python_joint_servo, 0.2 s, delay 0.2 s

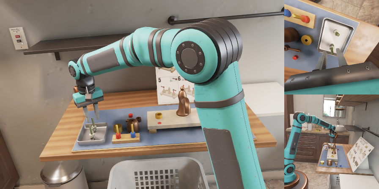R joints -37 12 98 0 70 15, 618 424 846, 0 0 -100, -37 93 0, 30. Camera -289 292 1364, 90 -8 -44, -14 -99 -9
arm.servo_j([-0.650, 0.203, 1.707, 0.000, 1.225, 0.266])
arm.gripper.move(0.030)

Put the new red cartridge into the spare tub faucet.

arm.servo_j([-0.620, 0.063, 1.805, 0.000, 1.270, 0.343])
